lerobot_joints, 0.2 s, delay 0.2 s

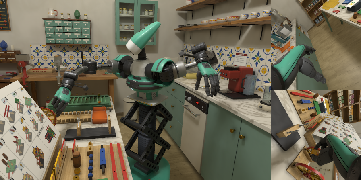R joints 102 10 -94 54 84 -44 -28, 719 27 987, 46 -20 -87, 40 92 1, 7, tips 15 31 124, 15 63 125, 6 44 68, -10 40 60, -21 40 54. L joints 77 143 -50 125 93 -75 47, 235 568 1130, 1 0 -100, -57 -82 0, 96, tips 15 12 123, 21 -106 124, 4 -106 125, -13 -107 122, -28 -104 102. Torso joints 232. Base. Camera 1112 962 1366, -70 -67 -25, -70 72 2
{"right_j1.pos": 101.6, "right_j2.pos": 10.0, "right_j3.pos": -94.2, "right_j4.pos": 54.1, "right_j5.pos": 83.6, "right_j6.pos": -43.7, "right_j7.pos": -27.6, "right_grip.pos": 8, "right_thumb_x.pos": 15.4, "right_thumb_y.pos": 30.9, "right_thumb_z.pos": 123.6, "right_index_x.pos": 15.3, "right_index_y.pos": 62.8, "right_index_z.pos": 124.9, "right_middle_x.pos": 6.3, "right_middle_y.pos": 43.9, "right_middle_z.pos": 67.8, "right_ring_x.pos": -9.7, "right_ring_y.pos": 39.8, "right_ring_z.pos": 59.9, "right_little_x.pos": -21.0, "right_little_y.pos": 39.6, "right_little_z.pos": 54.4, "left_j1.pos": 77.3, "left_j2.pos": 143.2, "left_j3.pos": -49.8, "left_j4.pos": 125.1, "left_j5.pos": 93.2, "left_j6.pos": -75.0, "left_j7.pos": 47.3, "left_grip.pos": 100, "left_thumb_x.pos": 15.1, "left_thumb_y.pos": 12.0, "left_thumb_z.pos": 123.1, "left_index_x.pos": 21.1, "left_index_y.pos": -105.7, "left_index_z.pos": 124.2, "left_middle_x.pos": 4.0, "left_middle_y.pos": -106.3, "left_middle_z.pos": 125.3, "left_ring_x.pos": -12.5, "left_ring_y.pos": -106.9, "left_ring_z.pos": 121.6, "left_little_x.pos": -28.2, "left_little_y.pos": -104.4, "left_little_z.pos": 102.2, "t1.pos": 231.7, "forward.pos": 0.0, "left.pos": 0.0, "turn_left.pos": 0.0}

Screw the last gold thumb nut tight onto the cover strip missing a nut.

{"right_j1.pos": 109.1, "right_j2.pos": 19.4, "right_j3.pos": -94.6, "right_j4.pos": 64.6, "right_j5.pos": 80.8, "right_j6.pos": -50.8, "right_j7.pos": -16.8, "right_grip.pos": 0, "right_thumb_x.pos": 16.3, "right_thumb_y.pos": 45.2, "right_thumb_z.pos": 119.2, "right_index_x.pos": 17.8, "right_index_y.pos": 47.9, "right_index_z.pos": 119.9, "right_middle_x.pos": 6.3, "right_middle_y.pos": 43.9, "right_middle_z.pos": 64.6, "right_ring_x.pos": -9.8, "right_ring_y.pos": 40.4, "right_ring_z.pos": 58.1, "right_little_x.pos": -21.2, "right_little_y.pos": 40.7, "right_little_z.pos": 51.8, "left_j1.pos": 77.4, "left_j2.pos": 143.3, "left_j3.pos": -49.6, "left_j4.pos": 125.0, "left_j5.pos": 93.3, "left_j6.pos": -75.2, "left_j7.pos": 47.2, "left_grip.pos": 100, "left_thumb_x.pos": 15.1, "left_thumb_y.pos": 12.0, "left_thumb_z.pos": 123.1, "left_index_x.pos": 21.1, "left_index_y.pos": -105.7, "left_index_z.pos": 124.2, "left_middle_x.pos": 4.0, "left_middle_y.pos": -106.3, "left_middle_z.pos": 125.3, "left_ring_x.pos": -12.5, "left_ring_y.pos": -106.9, "left_ring_z.pos": 121.6, "left_little_x.pos": -28.2, "left_little_y.pos": -104.4, "left_little_z.pos": 102.2, "t1.pos": 230.4, "forward.pos": 0.2, "left.pos": 0.1, "turn_left.pos": 0.0}
